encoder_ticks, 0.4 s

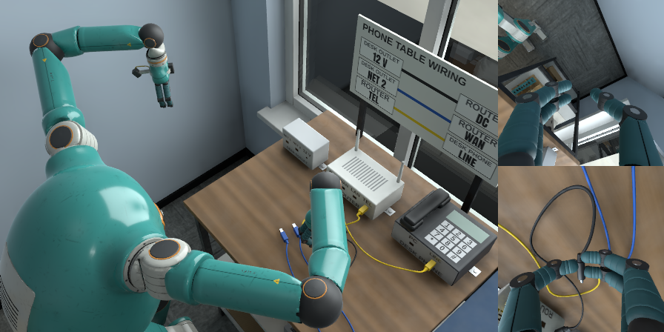R joints 105 89 -75 113 97 -82 -99, 481 -305 46, 1 1 -100, -85 53 -1, 4, tips 0 -12 128, 12 8 130, -12 11 130. L joints 137 103 -100 115 -72 89 94, 438 364 134, 0 -1 -100, 56 83 -1, 28, tips 0 23 146, 12 -22 147, -12 -22 146. Torso joints 363. Base. Camera -48 -783 1175, 37 54 -76, 78 -62 -7
3243,3059,1191,3330,3156,1115,916,4,0,-12,128,12,8,130,-12,11,130,3611,3222,908,3353,1229,3056,3112,28,0,23,146,12,-22,147,-12,-22,146,363,0,0,2048

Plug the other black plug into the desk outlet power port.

3349,2878,1183,3248,3179,1045,1281,0,0,0,120,12,-1,124,-12,0,124,3611,3222,908,3353,1229,3056,3112,27,0,24,146,12,-22,146,-12,-22,146,363,0,0,2048
